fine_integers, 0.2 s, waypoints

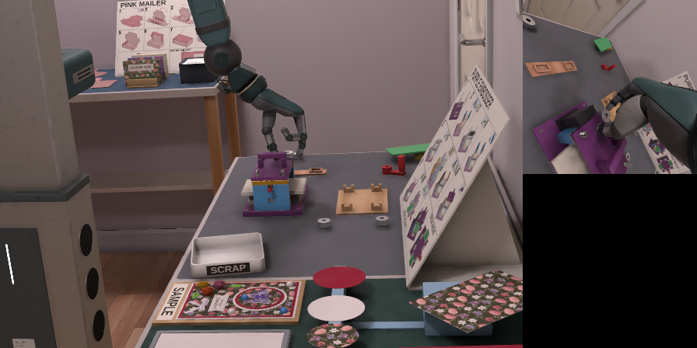R 143 -493 96, -18 -8 -98, 40 -92 0, 19, tips 15 23 125, 15 70 126, 6 43 74. Base. Camera -1553 -800 591, 93 20 -30, 19 -98 -8
14332,-49284,9594,30250,6268,-2922,1912,1487,2264,12473,1513,7013,12570,591,4338,7417,0,0,0

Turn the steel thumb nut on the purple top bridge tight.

14413,-49183,9531,29171,8290,-4456,1122,1493,2867,12478,1510,6432,12576,569,4359,7381,3,0,2
